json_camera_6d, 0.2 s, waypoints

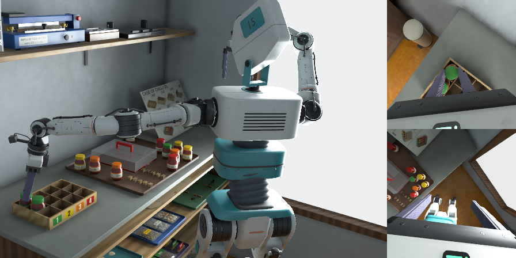R 214 -255 1991, -8 94 33, 97 -1 25, 128. L -597 233 1476, -31 92 24, -30 -34 89, 40. Base. Camera 1679, 8 -94 -33
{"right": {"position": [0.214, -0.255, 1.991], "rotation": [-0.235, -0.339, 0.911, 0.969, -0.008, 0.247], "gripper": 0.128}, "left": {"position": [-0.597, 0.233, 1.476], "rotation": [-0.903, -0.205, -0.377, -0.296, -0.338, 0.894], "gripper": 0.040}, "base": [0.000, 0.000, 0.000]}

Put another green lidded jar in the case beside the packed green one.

{"right": {"position": [0.213, -0.255, 1.990], "rotation": [-0.235, -0.338, 0.911, 0.969, -0.009, 0.247], "gripper": 0.128}, "left": {"position": [-0.597, 0.235, 1.477], "rotation": [-0.906, -0.200, -0.374, -0.295, -0.336, 0.894], "gripper": 0.062}, "base": [0.000, 0.000, 0.000]}
